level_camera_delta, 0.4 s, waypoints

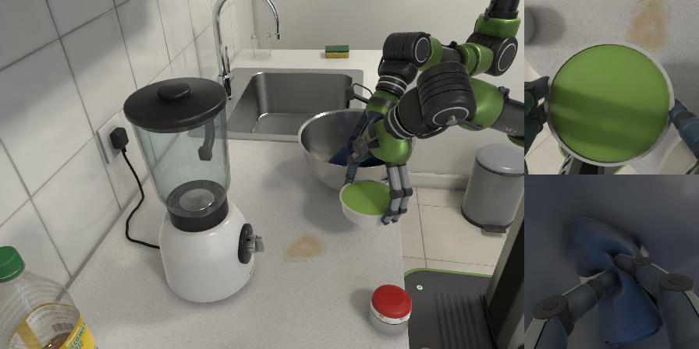R 180 522 813, -39 92 9, 21 0 98, 0, tips 0 0 144, 12 10 150, -12 21 144. L 163 497 599, -25 96 -14, -50 0 87, 97, tips 0 57 146, 12 -58 147, -12 -56 147. Camera 784, -4 58 81, 100 7 0

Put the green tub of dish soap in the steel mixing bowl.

R499528501500500500500t500524484i500469484m500493498 L500499500500500500485t500471499i500529500m500527500
